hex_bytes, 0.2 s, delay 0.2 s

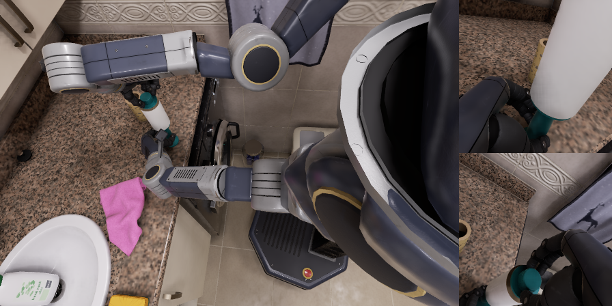R -257 481 411, 0 100 0, 33 0 94, 28, tips 15 26 124, 24 69 125, 6 68 125, -10 43 56, -22 42 51. L -258 669 412, 28 61 74, 93 0 -36, 19, tips 15 -29 124, 24 -62 125, 5 -64 125, -10 -43 56, -22 -42 51. Base. Camera 1595, -8 89 45, 100 9 0

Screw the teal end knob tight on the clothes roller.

8008008008008008009D68008008008008008008008008008027FE82C80A7F981D800800800800800800F54800800800800800800800800800800800800800800800800800800
